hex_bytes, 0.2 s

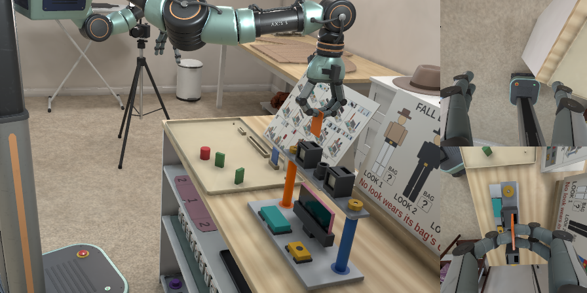R 258 352 991, 1 100 0, 95 -1 31, 0, tips 0 -9 128, 12 7 130, -12 7 130. L -175 423 1790, 1 100 0, 60 0 -80, 126, tips 0 75 145, 12 -74 147, -12 -74 147. Base. Camera 643, 3 41 91, 100 -8 0

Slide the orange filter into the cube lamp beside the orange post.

8007E77FD7F6802802FFF8008008008008008008008008007F68007FB80080080000080080080080080080080080080067F8187FF
